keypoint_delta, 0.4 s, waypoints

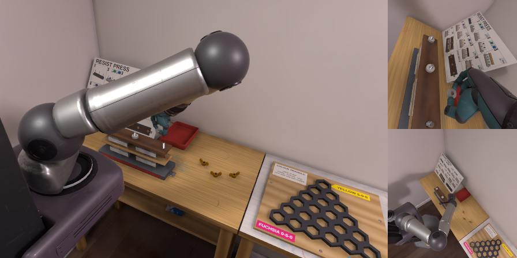R -87 562 795, 0 100 0, -57 0 82, 10, tips 17 29 107, 18 62 108, 6 45 63, -10 42 56, -22 41 51. Base. Camera 700, 5 56 83, 100 -8 0

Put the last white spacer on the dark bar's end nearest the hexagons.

R512484472483500503515500495t499502499i501494497m500499501r500500500l500500500 B500500500
